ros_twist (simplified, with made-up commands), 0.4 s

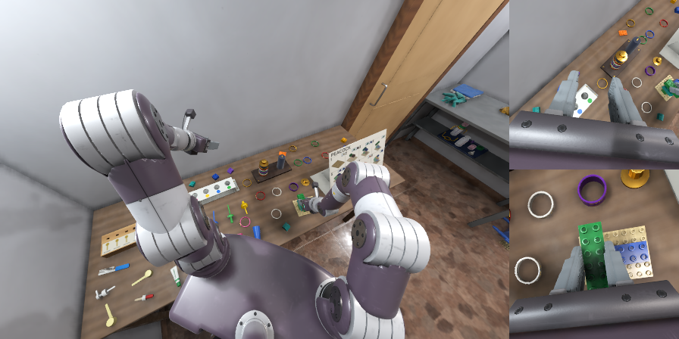R 478 -84 79, 45 31 -84, 56 -83 0, 30. L 414 358 418, 70 -12 -70, -18 -98 -1, 43. Base. Camera 12 26 902, 56 20 -80, 34 -94 0

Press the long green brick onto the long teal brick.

right_twist: {linear: {x: -0.001, y: -0.001, z: -0.007}, angular: {x: 0.00, y: 0.00, z: -0.02}}
right_gripper: {position: 0.000}
left_twist: {linear: {x: -0.001, y: 0.000, z: 0.000}, angular: {x: 0.00, y: 0.00, z: 0.00}}
left_gripper: {position: 0.043}
cmd_vel: {linear: {x: 0.000, y: 0.000}, angular: {z: 0.000}}
